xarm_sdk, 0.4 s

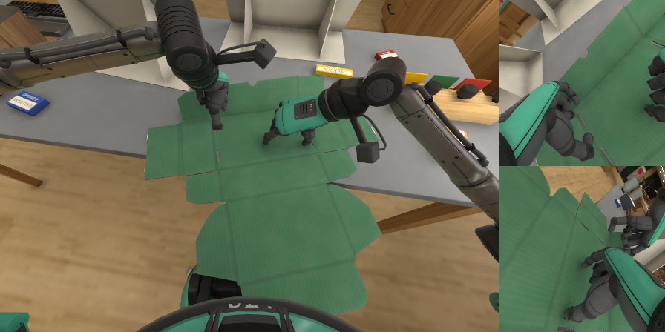R 452 -85 17, 21 1 -98, 3 100 1, 56, tips 15 -3 124, 16 93 126, 6 44 74, -10 41 66, -21 39 60. L 492 64 51, -22 0 -98, -98 2 22, 37, tips 15 -11 112, 15 -82 113, 6 -43 75, -10 -40 66, -21 -39 60. Base. Head 0 47. Camera 187 1 393, 46 0 -89, 0 -100 0
right.set_servo_cartesian([451.6, -85.2, 16.8, 179.1, 12.2, 178.1])
right.set_gripper_position(497)
right.move_thumb(14.7, -2.8, 124.3)
right.move_index(16.2, 93.1, 125.6)
right.move_middle(6.4, 43.7, 74.2)
right.move_ring(-9.8, 40.6, 66.1)
right.move_little(-21.1, 38.7, 59.8)
left.set_servo_cartesian([492.2, 64.2, 51.2, 167.5, -0.5, -91.3])
left.set_gripper_position(324)
left.move_thumb(15.2, -11.2, 112.2)
left.move_index(15.3, -82.3, 113.4)
left.move_middle(6.0, -43.2, 74.7)
left.move_ring(-10.1, -40.1, 66.3)
left.move_little(-21.1, -39.0, 59.7)
base.move(0.0, 0.0, 0.0)
head.move(0.1, 46.9)

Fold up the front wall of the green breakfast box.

right.set_servo_cartesian([454.8, -86.9, 9.3, 175.8, 12.1, 178.4])
right.set_gripper_position(356)
right.move_thumb(13.9, 5.8, 125.2)
right.move_index(15.8, 93.8, 125.9)
right.move_middle(6.4, 43.7, 74.3)
right.move_ring(-9.9, 40.7, 65.4)
right.move_little(-21.2, 39.2, 59.4)
left.set_servo_cartesian([506.7, 65.1, 12.0, 167.9, -0.5, -91.3])
left.set_gripper_position(322)
left.move_thumb(14.8, -10.9, 112.1)
left.move_index(15.6, -81.4, 113.1)
left.move_middle(5.7, -43.6, 74.9)
left.move_ring(-10.1, -40.0, 66.4)
left.move_little(-20.8, -39.0, 59.8)
head.move(0.2, 46.9)
